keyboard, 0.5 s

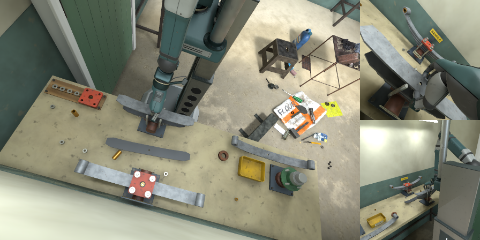R 45 734 326, -4 100 0, -26 -1 -96, 24, tips 16 21 107, 16 74 108, 7 45 63. Base. Camera 866, 19 91 37, 98 -21 0

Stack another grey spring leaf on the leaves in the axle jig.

> f31 x15
